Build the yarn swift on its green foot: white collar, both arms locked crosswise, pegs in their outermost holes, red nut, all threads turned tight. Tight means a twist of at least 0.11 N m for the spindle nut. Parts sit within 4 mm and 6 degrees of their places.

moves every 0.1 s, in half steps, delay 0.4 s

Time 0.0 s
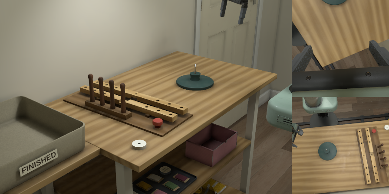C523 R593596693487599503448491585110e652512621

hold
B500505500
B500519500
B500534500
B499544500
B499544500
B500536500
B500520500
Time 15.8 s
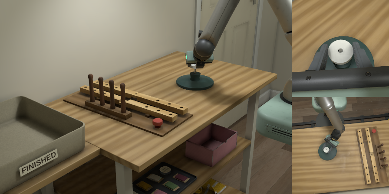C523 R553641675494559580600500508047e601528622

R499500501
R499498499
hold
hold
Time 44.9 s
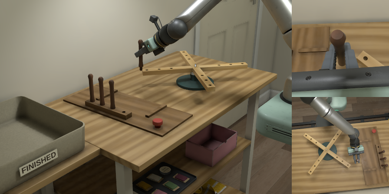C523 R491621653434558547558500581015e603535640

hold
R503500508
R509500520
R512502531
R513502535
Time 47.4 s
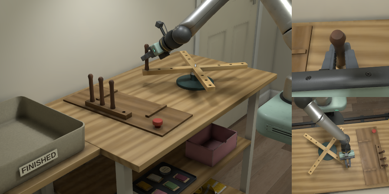C523 R496630667434558548559500581017e605540648

hold
hold
hold
hold
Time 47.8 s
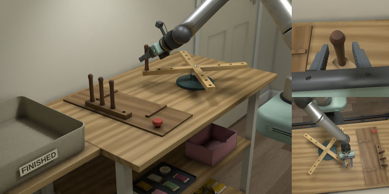C523 R496630667434558548559500581045e605540648

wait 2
R511494491
R524488481
R535482473500498500500
R535480464500496500500
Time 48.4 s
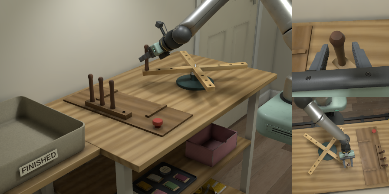C523 R496630667434558548559500581045e605540648

R525480443500494500500
R512482422500490500500e510478473
R492488408500486500500e494488475
R477492403500484500500e480496478
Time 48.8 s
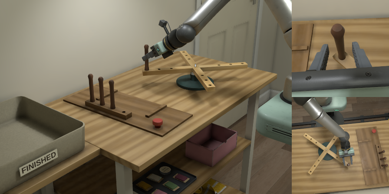C523 R503627661433558547557500582045e610534644

R463498400500484500500e467504482
R459500402500482500500e462512485
R456504404500480500500e459516488
R453506405500480500500e456520488
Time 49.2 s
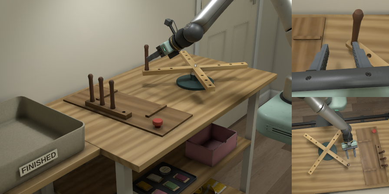C523 R503624645430558541551500586045e609531638

R451506407500480500500e450524488
R449510409500482500500
R446514412500482500500
R444520417500484500500
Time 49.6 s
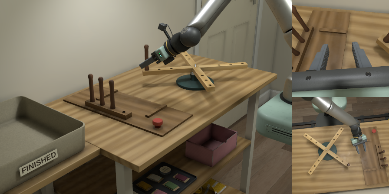C523 R493624620424558530537500593045e600534635

R447524437499488501500
R454528455499490501500
R464526476500492500500
R476520490
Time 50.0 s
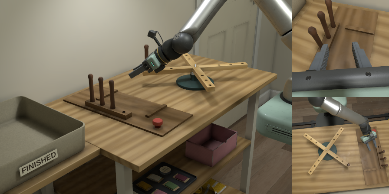C523 R483627603421558521525500597045e588541631

R490510499
hold
hold
hold
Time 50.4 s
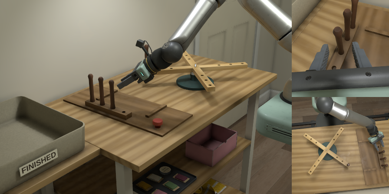C523 R473633594420558516519500598045e580548630

R490510502
R479520505
R470532508
R468538508501500501495
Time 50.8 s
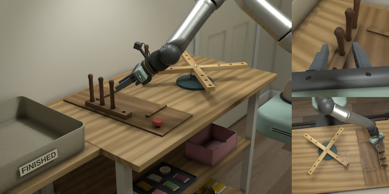C523 R473633594420558516519500598045e580548630

R469534506
R477524503500500500489
R486516503
R489514503
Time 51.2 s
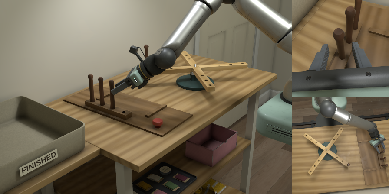C523 R467640596420557516519500598040e575555630

hold
R499502501
hold
hold
